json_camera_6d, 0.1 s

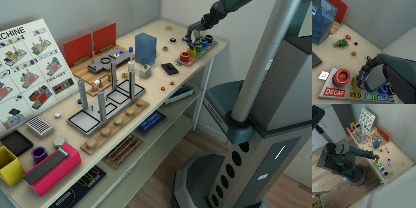R 185 -308 1189, -7 75 66, -51 -60 62, 17, tips 15 31 124, 23 62 125, 6 63 125. Base. Camera 1471, 7 -74 -66
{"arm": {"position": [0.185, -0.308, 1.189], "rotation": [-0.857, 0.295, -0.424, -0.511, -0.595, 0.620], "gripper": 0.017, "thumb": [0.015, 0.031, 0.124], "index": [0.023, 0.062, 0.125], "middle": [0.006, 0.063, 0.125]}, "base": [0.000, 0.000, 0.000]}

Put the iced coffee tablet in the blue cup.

{"arm": {"position": [0.219, -0.339, 1.229], "rotation": [-0.909, 0.231, -0.346, -0.411, -0.628, 0.661], "gripper": 0.002, "thumb": [0.016, 0.039, 0.121], "index": [0.023, 0.058, 0.124], "middle": [0.006, 0.058, 0.123]}, "base": [0.000, 0.000, 0.000]}
